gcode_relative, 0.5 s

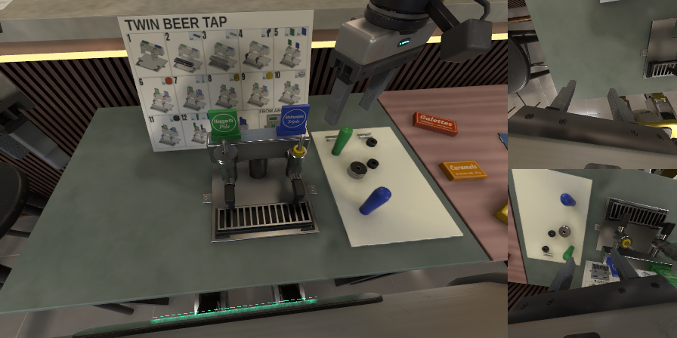R 359 -189 218, 0 0 -100, -39 92 0, 65. L 321 274 210, 0 0 -100, -35 -94 0, 59. Base. Head -6 55. Camera 112 -7 429, 57 -6 -82, -10 -99 0

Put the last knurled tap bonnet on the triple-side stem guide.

T1 G91 G1 X7.8 Y-78.9 Z-56.7 A0.1 B0.1 C38.1 S65.3
